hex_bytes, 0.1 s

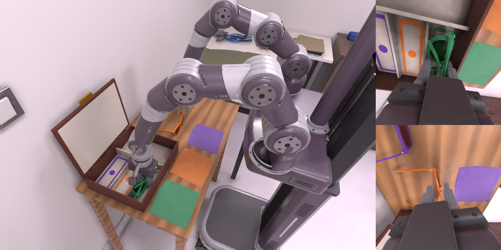R 15 729 825, -1 100 1, 98 1 -20, 29. L -122 762 466, -1 100 0, 93 1 -37, 37. Base. Camera 813, 4 70 71, 100 -5 0

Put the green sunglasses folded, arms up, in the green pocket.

800800800800800800B128008088198008008009F6800800800
